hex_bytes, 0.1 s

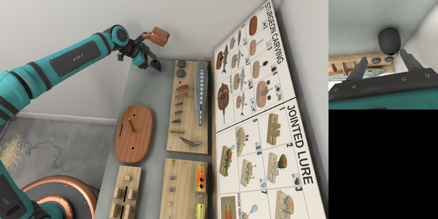R -60 718 652, 63 77 10, -15 0 99, 86. Base. Camera 1645, -2 87 50, 100 3 0

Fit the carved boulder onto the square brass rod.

83E83C77D800800800392800800800
